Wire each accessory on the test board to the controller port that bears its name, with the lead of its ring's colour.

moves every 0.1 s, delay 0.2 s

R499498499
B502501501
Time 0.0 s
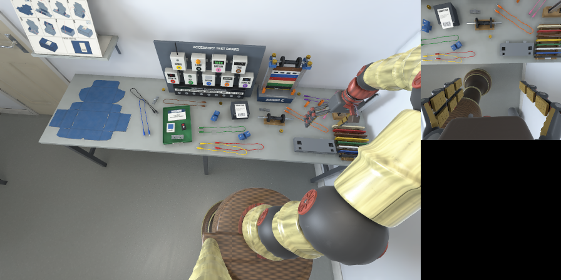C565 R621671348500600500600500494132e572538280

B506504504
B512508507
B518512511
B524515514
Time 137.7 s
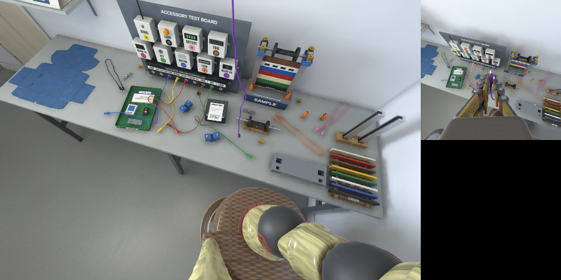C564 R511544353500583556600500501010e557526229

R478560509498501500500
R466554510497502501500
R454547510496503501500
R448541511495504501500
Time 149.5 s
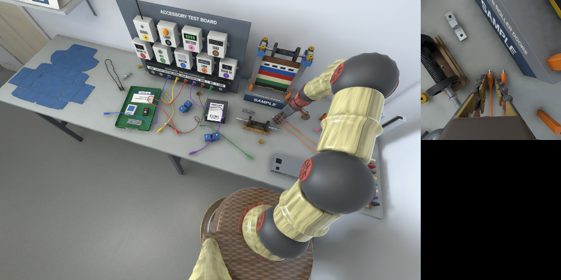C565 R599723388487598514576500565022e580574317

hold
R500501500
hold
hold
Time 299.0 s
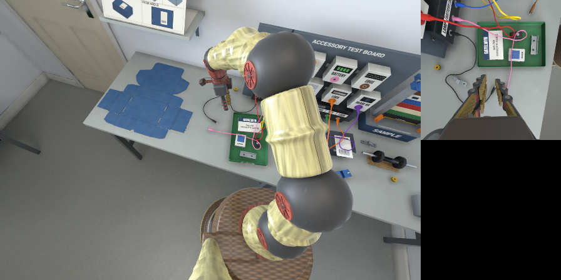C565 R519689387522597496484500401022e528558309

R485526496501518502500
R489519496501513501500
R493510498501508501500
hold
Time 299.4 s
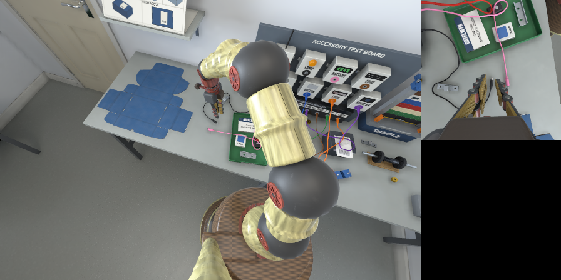C565 R510703385518598490454500411022e523566316

R500499499
hold
hold
Re501507499
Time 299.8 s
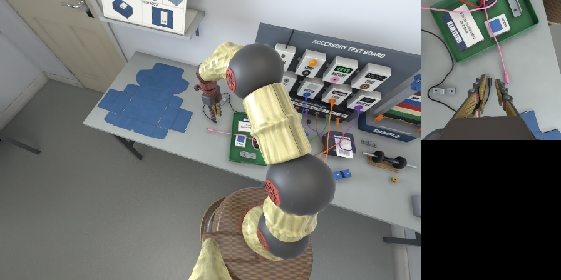C565 R508706384516598490447500415022e523568317

hold
hold
R499504501500502500500
R496511504500503500500
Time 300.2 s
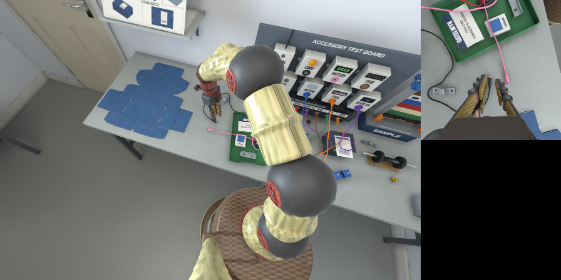C565 R508706384516598490447500415022e523569316

R493519506500504500500
R492522507501505500500
R495522505501504500500
R498520503
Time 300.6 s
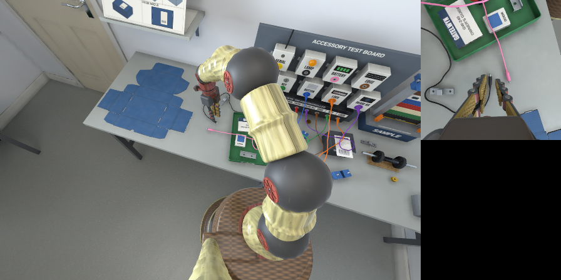C565 R506711386516598489444500417022e521573320

R500517500500501501500
R500513499
R501506499
R500501499501500500500
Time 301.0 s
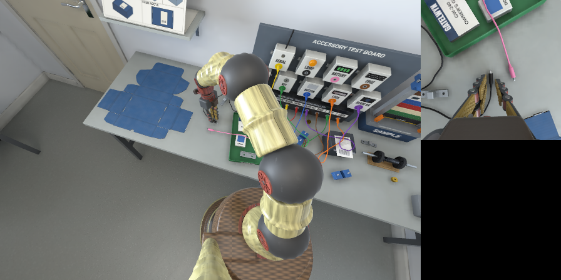C565 R504720388516598488441500419022e519579324

R500501499
hold
R500501499500500500478
hold
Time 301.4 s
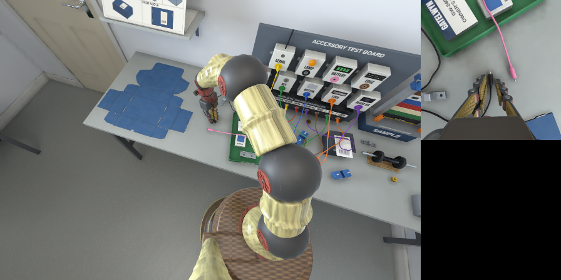C565 R504722388516598489441500420022e519580325

hold
hold
hold
hold
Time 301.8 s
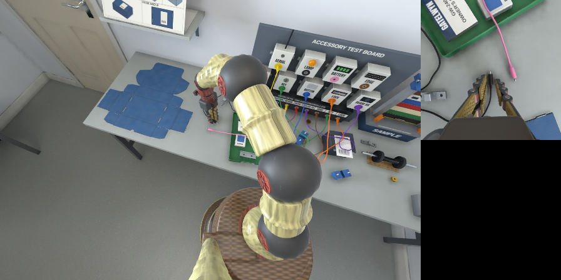C565 R504722388516598489440501420021e519580325

R501500498
hold
hold
hold
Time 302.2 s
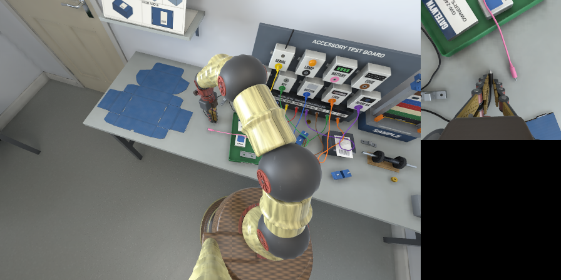C565 R504722388516598489441501420010e519580324

R501489498
R501476499500499501500
R499459503500497501500
R499449506499494500500
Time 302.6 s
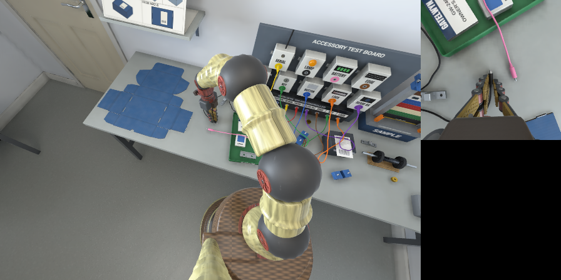C565 R504721388516598489441500420010e519580324

R497441514499489500500
R496437521498484501500
R497434524498482501500
R501435524498481501500
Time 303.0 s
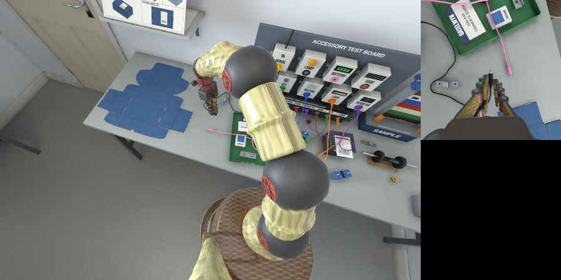C565 R504702391516598490448500415010e521570319

R507435523498481500500
R514436523498480500500
R521437521498480500500
R526438519498481500500
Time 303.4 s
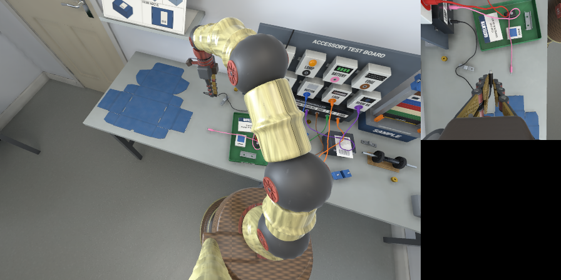C565 R504676401517598492473497404010e523562316

R529439510498480500500
R532439500498479500500
R534442486498479500500
R535446474498480499500
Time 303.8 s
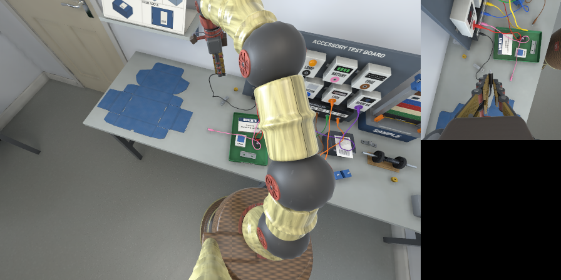C565 R513651409519598494501494400010e528556314

R535452464498480499500
R536456458498480499500
R539463456498480499500
R543469456497481499500
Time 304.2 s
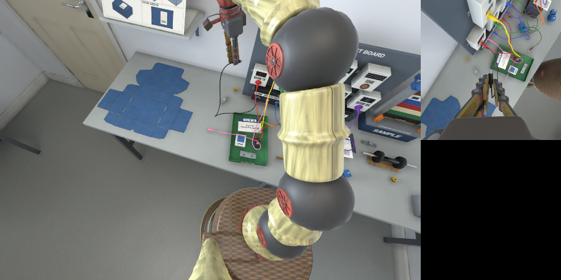C565 R525631402520598498527492404010e536543299

R548478458497481498500
R553485460498480498500
R557494463498480498500
R560500467498480498500
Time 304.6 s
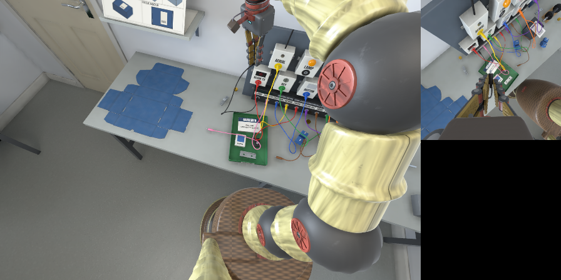C565 R544615383521598502556489418010e543533278

R563508476498480498500
R564514488498479498500
R560522506499479497500
R554529521499480497500
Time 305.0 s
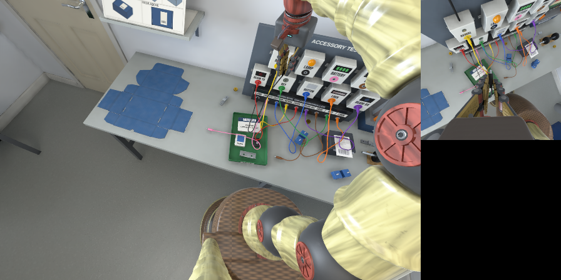C564 R568615370522597507577487438010e548530262

R544534530499484497500
R536535533500488498500
R528534531501492498500
R522532527501495499500
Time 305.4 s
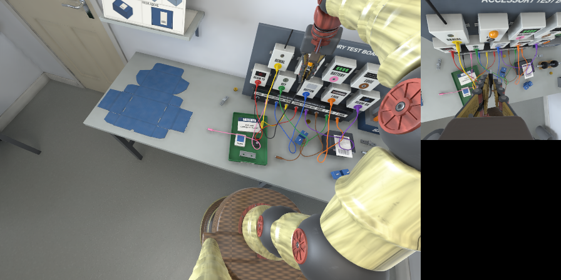C565 R590626376522597510591483462010e553532270

R517530524501497499500
R515530521
R512526518
R508521514
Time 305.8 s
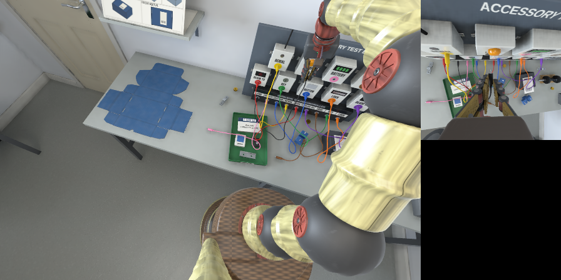C565 R599638386522597511594482470010e558538283

R504511508501500500500
hold
hold
hold
